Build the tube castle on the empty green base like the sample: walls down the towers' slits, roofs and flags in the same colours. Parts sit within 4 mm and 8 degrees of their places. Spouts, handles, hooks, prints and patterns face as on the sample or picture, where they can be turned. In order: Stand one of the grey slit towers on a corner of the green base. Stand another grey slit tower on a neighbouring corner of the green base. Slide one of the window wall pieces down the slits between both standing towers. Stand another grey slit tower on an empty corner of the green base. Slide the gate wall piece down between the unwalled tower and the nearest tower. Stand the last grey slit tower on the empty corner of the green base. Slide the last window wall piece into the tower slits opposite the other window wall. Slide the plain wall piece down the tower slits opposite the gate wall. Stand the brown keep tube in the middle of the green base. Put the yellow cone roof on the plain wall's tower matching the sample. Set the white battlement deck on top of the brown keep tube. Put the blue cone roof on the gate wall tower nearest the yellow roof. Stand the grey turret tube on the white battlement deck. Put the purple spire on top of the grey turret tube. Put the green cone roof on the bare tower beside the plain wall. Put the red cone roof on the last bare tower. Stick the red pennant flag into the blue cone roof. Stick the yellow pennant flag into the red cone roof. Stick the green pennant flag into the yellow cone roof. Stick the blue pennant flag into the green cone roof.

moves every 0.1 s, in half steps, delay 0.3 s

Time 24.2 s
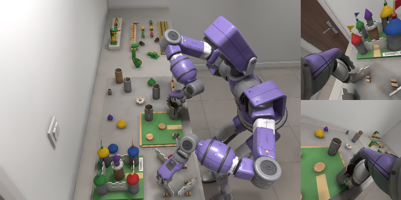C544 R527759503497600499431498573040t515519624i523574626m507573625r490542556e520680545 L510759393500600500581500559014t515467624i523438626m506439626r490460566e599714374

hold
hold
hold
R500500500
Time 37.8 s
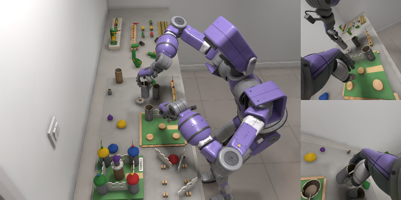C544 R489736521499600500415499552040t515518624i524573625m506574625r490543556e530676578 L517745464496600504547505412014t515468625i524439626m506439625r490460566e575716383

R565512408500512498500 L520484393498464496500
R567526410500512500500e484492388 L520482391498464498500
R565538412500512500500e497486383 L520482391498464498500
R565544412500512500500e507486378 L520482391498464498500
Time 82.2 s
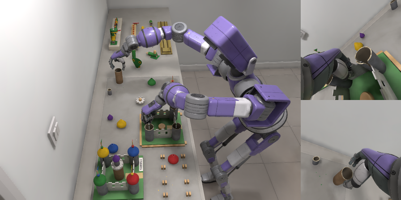C544 R441753589500600500404500529056t515511624i523582626m506582625r490541566e537695597 L491767483499597476598506520000t512459624i523448625m505445625r490457556e541688436

L500504500e496516496
L500502502e498508498
L500500504
L500500504
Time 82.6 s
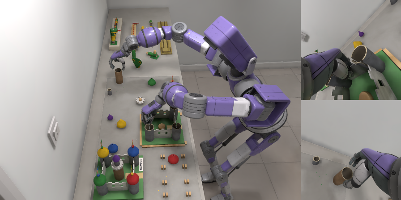C544 R441753589500600500404500529056t515511624i523582626m506582625r490541566e537695597 L491768484500596472598506520000t512459624i523448625m504445625r490457556e540691437

hold
Lt505479492i498509496m501512493
hold
R500502500 Lt504484494i499507497m500509495
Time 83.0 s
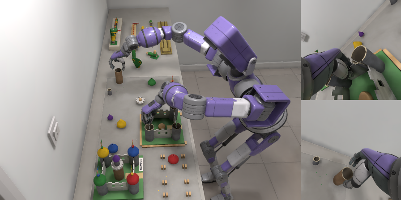C544 R441753589500600500404500528056t515511624i523582626m506582625r490541566e537695597 L491768484500596472598506521000t512459624i523448625m504445625r490457556e540691437

R500514500 Lt501495498i500502499m499503498
R500528500 Lt500501500i500499500m498500500
R500540500 Lt500501500m499499500
R500544500t500503500i500497500m500497500 Lt500502500i499498500m499498500
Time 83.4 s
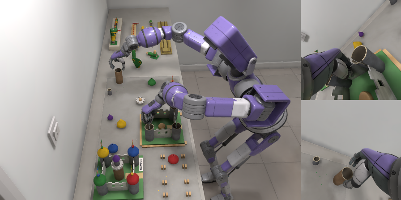C544 R441753589500600500404500529056t515511624i523582626m506582625r490541566e537696597 L491768484500596472598506521000t512459624i523448625m506445625r490457556e540691438

R500534500t500505500i500495500m500495500 Lt500502500i500498500m499498500
R500518500t500505500i500495500 Lt501506500i500494500m499495500r500501501
Rt500505500i500495500m500495500 Lt502505500i500494500m501496500r500501505
Rt500504500i500495500m500495500 Lt502504500i500495500r500503507
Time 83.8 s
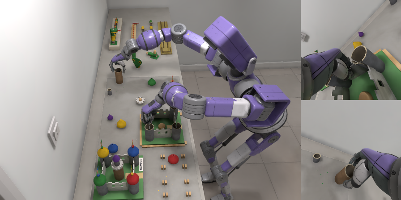C544 R441762589500600500404500528053t515512624i523581626m506580625r490541566e537699597 L491768484500596472598506521002t511462624i523446625m505443625r490457556e540692438

R500500500t500504500i500495500m500495500 Lt502502500r500502507
Rt500499500i500495500m500501500 Lm501500500r500501505
Rt500505499i500498499m500498499
Rt501512498i500496499m500495499r500500498 Lt501500500i501500500
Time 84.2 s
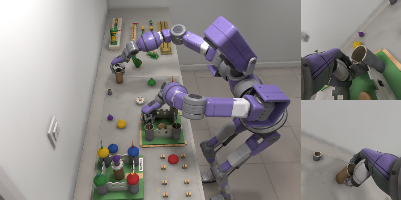C544 R441763589500600500404500528043t515517624i524574626m506575625r490541566e537699597 L491768484500596472598506521013t513467624i523440625m505439625r490459562e540692438

R500498498t501518497i499494499m500493498r500500497 L500498500
R505490492t501516497m500493498r500500497 L500490500
R512480481500498500500t501516497i499491498m500491498r500500497 L500476500
R526472460500496500500r500500497 L500458500
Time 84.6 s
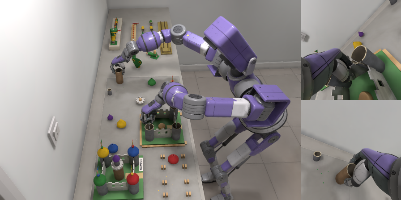C544 R441763589500600500404500529041t515518624i524573625m506574625r490541564e537699597 L491768484500596472598506521014t515468624i524439625m506439625r490460565e540692438

R540466441500496500500 L500442500t500503500i500496500m500497500
R551462422500494500500m500492498r500501497 L498430496502502500500t500509500i500491500m500491500
R559462411500494500500 L495424489t500514500i500486500m500486500e516458479
R561464407500494500500 L489424471506506499500t500517500i500484500m500484500e524454460
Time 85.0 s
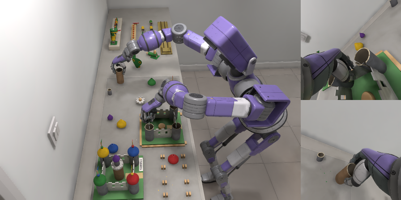C544 R444759583500600500404500527040t516519624i524573625m506574625r490541560e540696599 L491762484500596472598506520014t515468624i524439625m506439625r490460566e541688436

R561466409500492498500i499492499r500501498 L480426454510508499500t500516500i500484500m500484500
R563464406500492498500 L472424437514512499500t500511500
R561466405500494498500e497476492 L468426431516514500500
R561464405498494498500e491472485 L465424424518514498500
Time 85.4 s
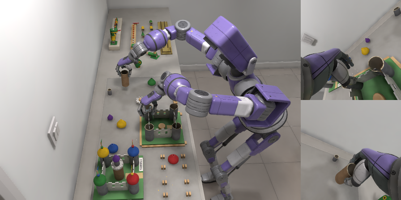C544 R456751565499600500403499523040t516519624i524573625m506574625r490542558e543693602 L490746480499597475598505518047t515484624i524422625m506422625r490460566e545679428

R563464406498492498500e486472479 L463424422518514498500
R563466407500492498500e482472474 L465426422518516498500
R561466405500492498500e477468466 L467430425516514498500
R559466407500494498500e476462460 L472454439512512497500
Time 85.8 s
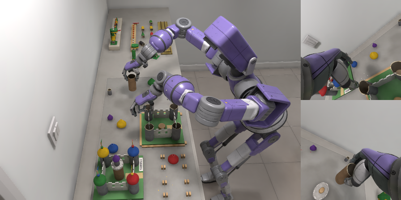C544 R469743546500600500402500518040t516519624i524573626m506574625r490543556e542688599 L483731466499599487600503509063t515492624i524414625m506414625r490460566e554677412

R561464405500494500500e474458451 L478476454510510499500
R563468407500494500500e473462445 L487500473
R563470404498492498500e474460439 L493508485504502500500
R563476406498492498500e474460431 L496508496
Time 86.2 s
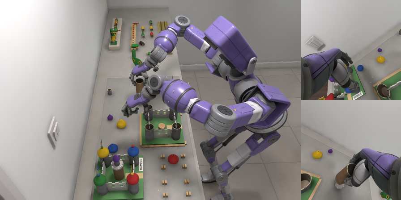C544 R482736526500600500401500513040t516519624i524573626m506574625r490543556e537681591 L476719453500600498600500499063t515492624i524414625m506414625r490460566e559678404

R563484406500492498500e475460423 L500506498
R559504409500494500500
R554524417500494500500
R547552428500494500500
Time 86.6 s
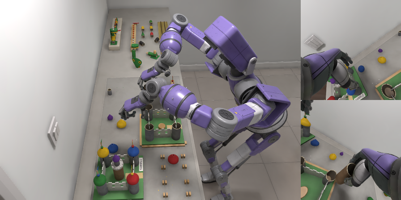C544 R495731507500600500400500508040t516519624i524573626m506574625r490543556e531673577 L475720450500600500600500497063t515492624i524414625m506414625r490460566e559679403

R540572441
R530586455498496498500
R521582468e476532452
R512564481
